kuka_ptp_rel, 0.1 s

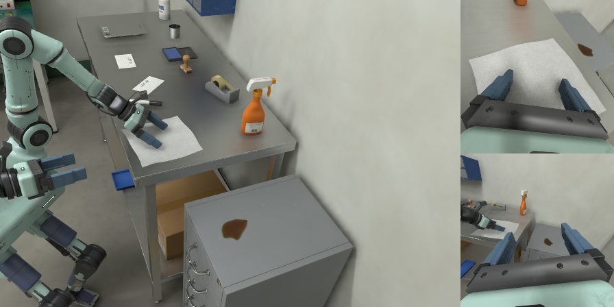R joints -20 -22 -7 136 97 38 28, 286 -35 1063, 58 81 -7, 78 -53 32, 94. L joints 68 -24 31 143 127 23 40, 286 374 870, 76 24 -61, 30 -95 -1, 94. Torso joints 182. Camera 818 -549 1714, -21 73 -65, 93 35 9

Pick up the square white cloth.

L: PTP_REL {A1 -0.40, A2 0.26, A3 -0.39, A4 -0.13, A5 -0.53, A6 -0.18, A7 0.54}
L: GRIP(94.0)
